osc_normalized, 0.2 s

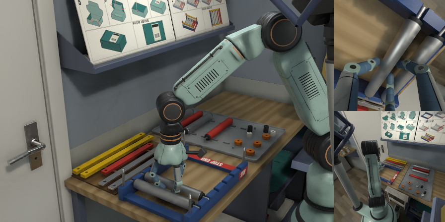R 368 217 894, -1 0 -100, 19 98 0, 37, tips 0 -33 147, 19 13 145, -19 14 145. Base. Camera -49 1118 1527, 40 -84 -37, -90 -43 -1

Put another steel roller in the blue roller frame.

[0.000, 0.000, 0.000, 0.000, 0.000, 0.000, 0.46, 0.000, 0.007, 0.001, 0.000, 0.000, 0.000, 0.000, 0.000, 0.000, 0.000, 0.000, 0.000]
